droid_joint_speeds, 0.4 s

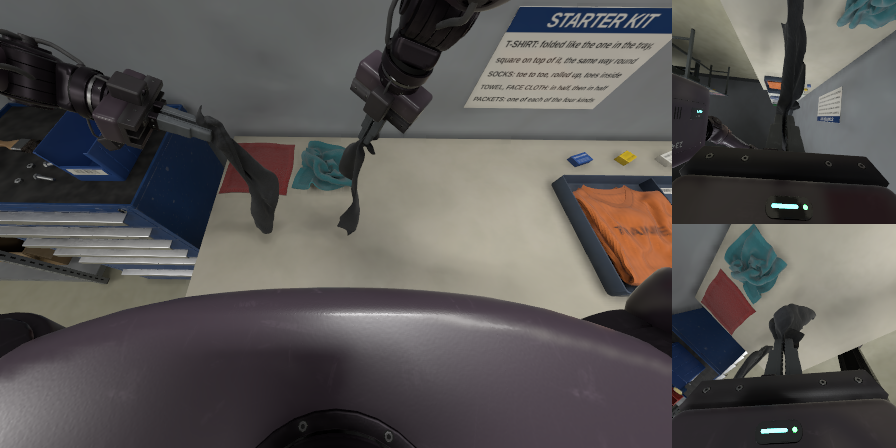R joints 132 35 -111 112 -64 27 29, 465 -59 409, 15 24 -96, -58 -76 -28, 3. L joints 71 83 -55 108 -64 57 48, 433 225 445, 0 -90 -44, 100 1 -2, 4. Torso joints 844. Base. Head 0 63. Camera 119 2 715, 45 0 -89, 0 -100 0

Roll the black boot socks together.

[0.02, -0.21, -0.13, -0.17, 0.18, -0.09, -0.59, 0.95, 0.00, 0.05, -0.01, -0.02, -0.05, 0.05, -0.08, 0.94, 0.001, 0.000, 0.000, 0.000, 0.00, 0.00]
